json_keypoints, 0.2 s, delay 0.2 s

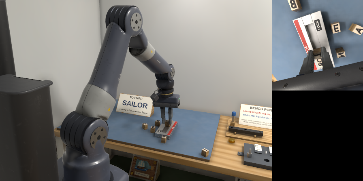R 501 -115 57, 1 -9 -100, -5 99 -9, 19. Base. Camera -502 -433 537, 86 40 -31, 43 -90 0
{"arm": {"points": [499.9, -104.3, 176.8, 502.2, -134.1, 59.0, 500.1, -95.6, 55.6]}, "base": [0.0, 0.0, 0.000]}

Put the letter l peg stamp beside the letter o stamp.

{"arm": {"points": [502.1, -117.9, 169.4, 503.5, -127.5, 49.4, 502.4, -107.5, 49.4]}}
